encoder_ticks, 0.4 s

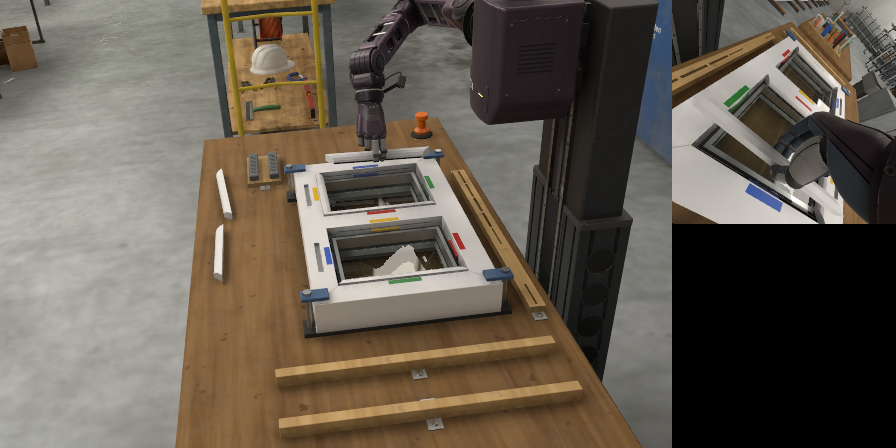R joints 43 79 -69 135 81 -54 -36, 284 -198 962, -1 -16 -99, 6 98 -17, 14, tips 12 25 104, 20 51 105, 5 51 105, -8 36 47, -18 35 43. Torso joints 765. Base. Camera 509 1257 1675, -7 -85 -52, -99 11 -5
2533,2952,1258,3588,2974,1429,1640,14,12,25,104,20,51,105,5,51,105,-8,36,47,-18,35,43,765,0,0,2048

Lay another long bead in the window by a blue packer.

2521,2920,1243,3579,2950,1421,1616,0,12,36,101,19,47,103,5,45,103,-9,36,47,-18,35,43,765,0,0,2048
